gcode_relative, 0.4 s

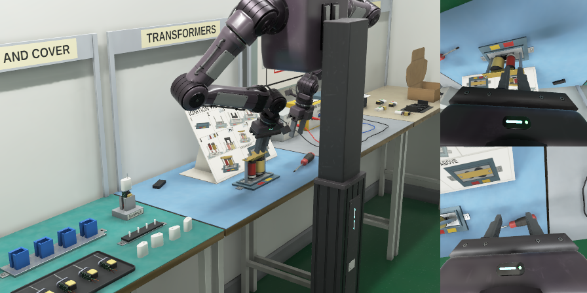R 259 -345 128, 25 -2 -97, -8 -100 0, 52. L 208 -5 151, 36 -12 -93, 32 95 0, 15. Base. Camera -913 1665 774, 59 -75 -29, -79 -61 -1

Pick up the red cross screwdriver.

T1 G91 G1 X-13.2 Y-12.2 Z-14.2 A0.4 B4.1 C-22.2 S51.8
T2 G91 G1 X-30.8 Y2.0 Z3.7 A-2.9 B-8.8 C16.4 S15.3
